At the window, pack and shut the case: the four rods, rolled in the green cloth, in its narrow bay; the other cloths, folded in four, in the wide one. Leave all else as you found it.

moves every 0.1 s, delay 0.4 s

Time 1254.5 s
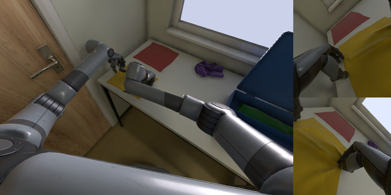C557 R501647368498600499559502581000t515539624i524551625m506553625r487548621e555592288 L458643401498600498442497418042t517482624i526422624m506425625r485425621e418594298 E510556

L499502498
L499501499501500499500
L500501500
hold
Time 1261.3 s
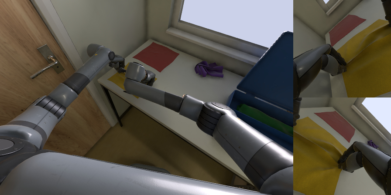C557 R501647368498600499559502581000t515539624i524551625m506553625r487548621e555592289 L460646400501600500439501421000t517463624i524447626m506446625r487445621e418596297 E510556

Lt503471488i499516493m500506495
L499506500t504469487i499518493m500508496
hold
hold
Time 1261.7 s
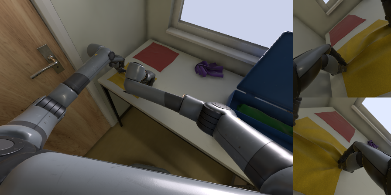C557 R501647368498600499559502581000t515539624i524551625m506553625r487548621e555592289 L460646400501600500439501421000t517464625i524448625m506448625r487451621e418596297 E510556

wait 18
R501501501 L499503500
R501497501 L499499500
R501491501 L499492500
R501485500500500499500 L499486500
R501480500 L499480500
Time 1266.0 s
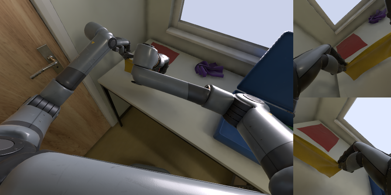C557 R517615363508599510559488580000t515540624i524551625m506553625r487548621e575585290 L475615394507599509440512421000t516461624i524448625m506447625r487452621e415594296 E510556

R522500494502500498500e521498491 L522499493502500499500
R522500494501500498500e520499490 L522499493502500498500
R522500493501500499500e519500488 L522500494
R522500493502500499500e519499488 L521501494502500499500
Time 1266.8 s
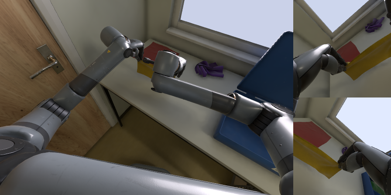C557 R536614357512598515558481579000t515540624i524551625m506553625r487548621e592586282 L494614389512598514441518421000t516461624i524449625m506447625r487452621e421598296 E510556

R522501493502501499500 L522501494502500498500
R522501493 L522501494
R522501494501500499500 L521502493501500499500
R522501494501500498500e517493485 L521501494
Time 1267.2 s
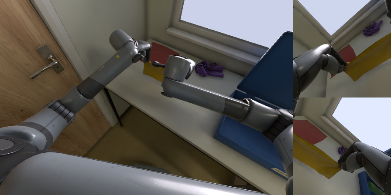C557 R545614354514598517557478579000t515540624i524551625m506553625r487548621e600585276 L503614386513598517441522422000t516461624i524449625m506447625r487452621e426601296 E510556

R522502494501500498500e517492485 L521502494501500499500
R520502495501500499500 L519501494502501499500
R517502495 L516502495
R512500496501500500500 L513501497
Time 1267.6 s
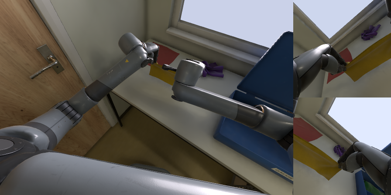C557 R555614352515597519557476578000t515540624i524551625m506553625r487548621e607585270 L513614383515597519442524422000t516461624i524449625m506447625r487452621e431603296 E510556

R508501497 L508501498
R505500499 L504500499
R501500500500500499500
hold
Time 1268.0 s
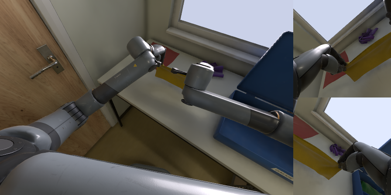C557 R563615349516596521557474578000t515540624i524551625m506553625r487548621e613582263 L521615381516596521441526423000t516461624i524449625m506447625r487452621e435604296 E510556

hold
hold
hold
hold
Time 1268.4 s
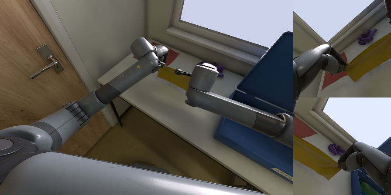C557 R566616349517596521557473578000t515540624i524551625m506553625r487548621e614582261 L524615380516596521441526423000t516461624i524449625m506447625r487452621e437604296 E510556

hold
hold
hold
hold
hold
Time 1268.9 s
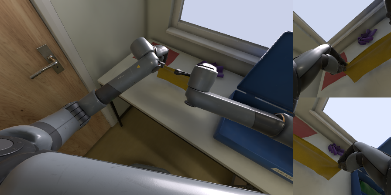C557 R566616349517596521557473578000t515540624i524551625m506553625r487548621e614582262 L524615380516596521441526423000t516461624i524449625m506447625r487452621e437604296 E510556

L499499499
hold
hold
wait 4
L500500500
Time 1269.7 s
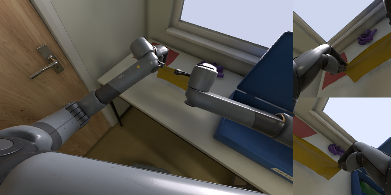C557 R566616349517596521557473578000t515540624i524551625m506553625r487548621e614582262 L524615380516596521441526423000t516461624i524449625m506447625r487452621e437604296 E510556

R500500499 L500501500501500499500
R500502498501500500500 L500502499
R499504497502500500500 L500504497502499499500
R499506495502500499500 L500506495503499498500
R498508493502500499500 L499508494503500498500
R497510493502500499500 L497510493502500498500
R495510493502500498500 L496510492502500498500
R495510492502500498500 L495510492
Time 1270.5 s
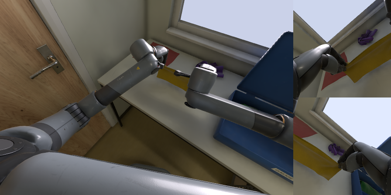C557 R565616348517596523557472577000t515540624i524551625m506553625r487548621e614583261 L524616380517596523442528423000t516461624i524449625m506447625r487452621e436605295 E510556

R495510491502500499500 L495510492501500499500
R495510491502500499500 L495510491502500499500
R495509492502500499500 L495509491502500499500
R495510492502500499500e499502499 L494509492502500499500
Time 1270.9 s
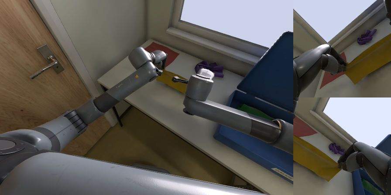C557 R564620345519595526556468576000t515540624i524551625m506553625r487548621e614585259 L523620377520594526443533424000t516461624i524449625m506447625r487452621e434609290 E510556

R495510492502500498500 L494509492502500498500
R494510492502500498500 L495509492502500498500
R494510491502500499500 L495510492502500498500
R494509491502500499500 L494510492503500499500
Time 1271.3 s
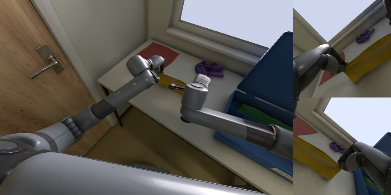C557 R562624342520594529555465575000t515540624i524551625m506554625r487548621e613587258 L521624373521593528444536425000t516461624i524449625m506447625r487452621e431611285 E510556

R494509491502500498500 L494509491503500499500
R494509492502500498500 L494509491502500498500
R494509491502500498500 L494509492502500498500
R494509491502500498500 L494509492502500498500
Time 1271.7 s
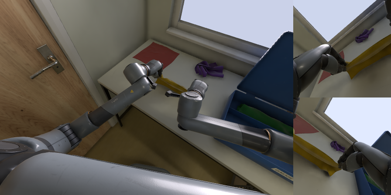C557 R560629338522592532555461574000t515540624i524551625m506554625r487548621e612589257 L518628370524592531445540426000t516462624i524449625m506447625r487452621e429614278 E510556

R494510492502500498500 L494509491502500498500
R494509492503500499500 L494509491502500498500
R493509491503500499500 L494509492502500499500
R494509491502500498500 L494509492502500499500
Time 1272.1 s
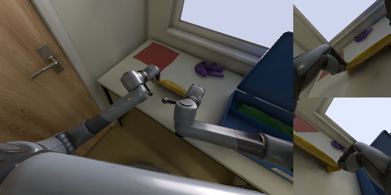C557 R557632335525590534554457573000t515540624i524551625m506554625r487548621e610592256 L516632367526590535446543428000t516462624i524449625m506447625r487452621e426616272 E510556

R494509491502500498500 L494509491502500498500
R494509491502500499500 L494508491502500498500
R493509491502500499500e496504501 L494508491502500499500
R493508491502500498500 L494508491502500499500
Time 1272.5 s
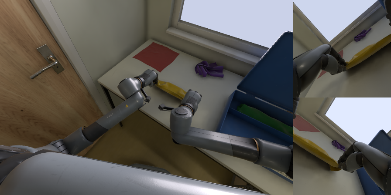C557 R555636332527589538553454571000t515540624i524551625m506554625r487548621e608595255 L514635363528588537447547429000t516462624i524449625m506447625r487452621e425618265 E510556

R493508491 L493508491502500498500
R493507491501500499500 L493507490502500498500
R494506490502500499500 L493507490502500499500
R494505491502500499500 L494506492
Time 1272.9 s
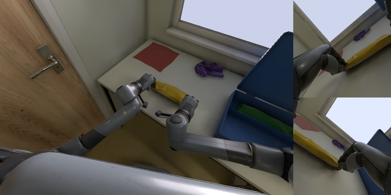C557 R552640327529587541552450570000t515540624i524551625m506554625r487548621e606598255 L511639359530586540448550431000t515461624i524449625m506447625r487452621e423619258 E510556

R495505493501500499500 L495504493501500499500
R496504495 L496503495501500499500
R498502497 L498502497
R499501498
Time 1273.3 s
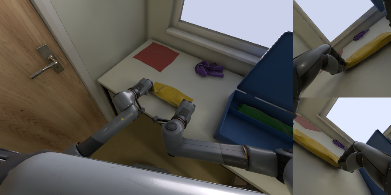C557 R549643324531585543550447568000t515540624i524551625m506554625r487548621e604600254 L508642355532585543449553432000t515461624i524449625m506447625r487452621e422620251 E510556

hold
L500500500
hold
hold
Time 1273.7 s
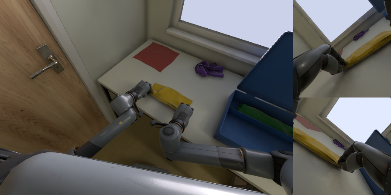C557 R547644321532584544550446568000t515540624i524551625m506554625r487548621e603602253 L506644353533584544450555433000t515461624i524449625m506447625r487452621e422620248 E510556

Rt505525489i499486494m500492496 Lt505473488i499516493m500508495r500499500
Rt504513494i500496497m500499497r499507500 L499500499t503485494i500505497m500501498r499493501
R499499500501500499500t502495499i501509500m500509499r498518502 Lt502503498i501490500m500491499r499486501
R499499499t502487500i501515500m500512499r498518500e498504496 L499499499t501512499i501485499m500488499r498483500
Rt502484501i502516500m500513501e498505493 L499498499t501515500i501484499m500487500
R499500499t501488501i501511500m500507501e498505493 L499499498t500512501i501490500m500492500r499493499
R499499499t500495500i500504500e498505493 L499499498t500504500i500497500m500497500r500497500
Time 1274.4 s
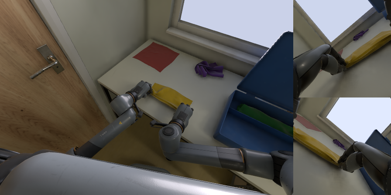C557 R547645321531584544550446568000t515540623i524551625m506554625r487549621e603602253 L506644353533584544450555433000t515461624i524448625m506446625r487451621e421620247 E510556

Rt500499500e498505493 L499499499
R500499499t500501500i500499500e498505493 L499499499500501500500i500501500
Re498505493
hold
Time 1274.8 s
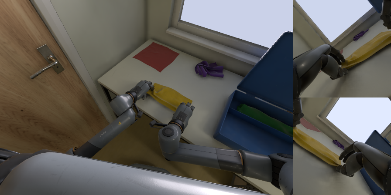C557 R547644321532584544549445568024t517527623i525567625m506567625r486567621e602604251 L506643352533584544450555433024t517473623i525432624m506433624r486434621e421620247 E510556

hold
R498500498e497503496 L498500498
R497500496e496505492 L496500496
R495499493499500500500e495507491 L494499493500499501500
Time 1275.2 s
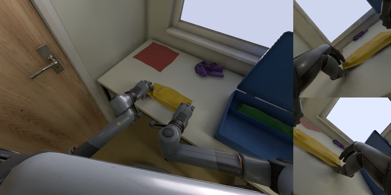C557 R546644320532584544549445567025t517526623i525567625m506568625r486567621e601606248 L505643352533584543449555433025t517474623i525433624m506432624r486433621e420619247 E510556

R494498491498500501500e495507490 L493497492499499502500
R494495490497500502500e495508487 L493494492496500503500
R494492490495500503500e494508483 L493491493494500504500
R496487493493500505500e494508483 L495487495494500505500
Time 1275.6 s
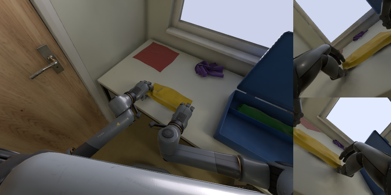C557 R546644319532584544549445567024t517527623i525567625m506568625r486567621e600607246 L504643351533584543449555433025t517474623i525433624m506432624r486433621e419619246 E510556

R499484496492500506500e494507485 L497484498493500506500
R501484498492500506500e496505491 L499483500492500506500
R501483500493500505500 L500483501492500506500e490490529
R502483501492500505500 L500483502492500506500
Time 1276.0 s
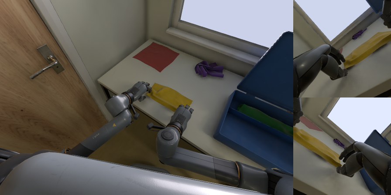C557 R543642315530587540551450570024t517527623i525567625m506568625r486567621e597611241 L501641348529587539448549431025t517474623i525433624m506432624r486433621e414617246 E510556

R502483501492500506500 L500483503492500506500
R503483502492500506500 L501483505492500506500
R505484504493500505500e493504501 L502483506492500505500
R506485505493500505500e488507498 L503484507492500505500
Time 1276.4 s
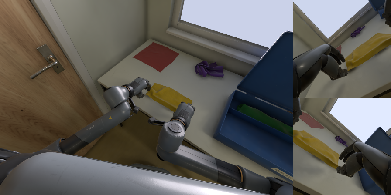C557 R543635314522593529555463575024t517527623i525567625m506568625r486567621e596613237 L500634347521593530444537426025t517474623i525433624m506432624r486433621e410613256 E510556

R506486506493501505500e489506501 L504485508493500505500
R506487506494501504500e493503506 L504487508494500505500
R506489506495500503500 L504490507495500504500
R505492505497500502500 L504492506496500503500
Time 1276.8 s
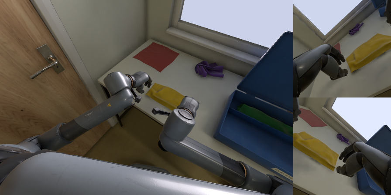C557 R544628315513597518557477579024t517527623i525567625m506568625r486567621e594613238 L500627348513597518441523422025t517474623i525433624m506432624r486433621e410610269 E510556

R503494503498500502500 L503494504
R501497501 L501497502499500501500
hold
R500500500
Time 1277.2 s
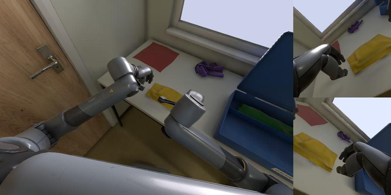C557 R546623317507599509559489580024t517527623i525567625m506568625r486567621e591615239 L502622351506599509440511421025t517474623i525433624m506432624r486433621e414607279 E510556

hold
hold
B500500497
B500500489
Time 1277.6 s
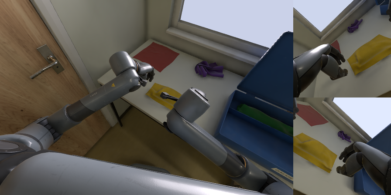C557 R547621318505600507559491580024t517527623i525567625m506568625r486567621e590615240 L502620352505600507440508421025t517474623i525433624m506432624r486433621e415606282 E510556

B500500476
R501500500 B500500462
R502500500 L502499499 B500500451
B500500442
R501500499 L502500500 B500500435
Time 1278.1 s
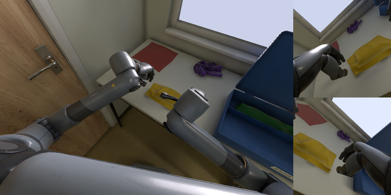C557 R547621318505600507559491580024t517527623i525567625m506568625r486567621e590615241 L502621352505600507440508421025t517474623i525433624m506432624r486433621e415606282 E510556

L501500500 B500500429
B500500424
B500500422
B500500422
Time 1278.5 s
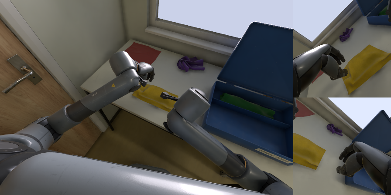C557 R547621318505600507559491580024t517527623i525567625m506568625r486567621e590615242 L503620352505600507440508421025t517474623i525433624m506432624r486433621e414606280 E510556

B500500424
B500500429
B500500436
B500500444
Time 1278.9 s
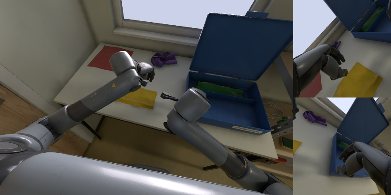C557 R547621318505600507559491580024t517527623i525567625m506568625r486567621e590615242 L503620352505600507440508421025t517474623i525433624m506432624r486433621e413606280 E510556

L499500500 B500500454
B500500465
B500500477
L498500500 B500500490
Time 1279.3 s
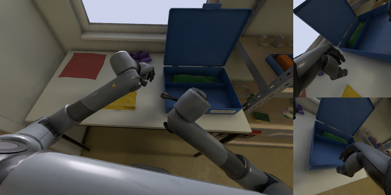C557 R547621318505600507559491580024t517527623i525567625m506568625r486567621e590615242 L503620352504600507440508421025t517474623i525433624m506432624r486433621e414606281 E510556

R498500501
hold
hold
hold
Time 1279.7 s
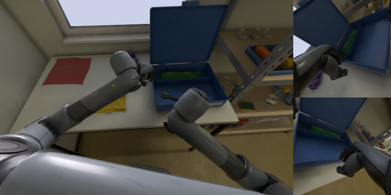C557 R547621318505600507559491580024t517527623i525567625m506568625r486567621e590615240 L503620352504600507440508420025t517474623i525433624m506432624r486433621e415606282 E510556

hold
R503499498 L495500499500502500500t500506500i501494500m500495500r499494500
R505498495500499500500 L488500497500504500500t500511500i501489500m500489500r499489500
R508497492499498500500 L481500495499507500500t500513500i501487500m500487500r499488500
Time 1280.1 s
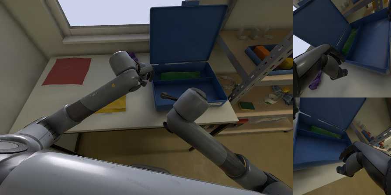C557 R547621318505600507559491580024t517527623i525567625m506568625r486567621e590615240 L502620352505600507440508421025t517474623i525433624m506432624r486433621e415606282 E510556

R511496490499498501500e503501483 L476500493499510501500r499491500
R515496488499498501500e499504476 L471499492499512501500
R516495486499497500500e497505473 L467499491498513501500
R517495485499497500500e491506471 L465500491498514501500
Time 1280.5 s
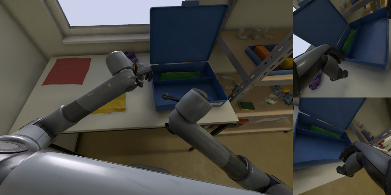C557 R548621316505600507558491581024t517527623i525567625m506568625r486567621e591615239 L499620351505600507437508423039t517480623i526425625m506425624r485425621e413605281 E510556

R515495486499497501500e465516464 L465500492499514501500
R514496487499497501500e430523460 L468500493499512501500
R514496488499498500500e402518463 L470500493499511501500
R512498490499499499500e414506476 L470500493499512501500
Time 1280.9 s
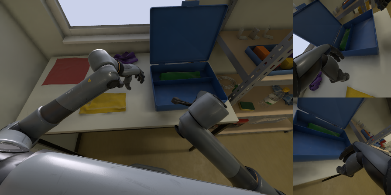C557 R554619312504600506555493583024t517527623i525567625m506568625r486567621e591616230 L488620348504600505425506434052t517487623i527419624m506419624r484419621e401600275 E510556

R506500494e455499489 L467501493499513501500
L475502495499511501500
R501500501 L489501498
hold
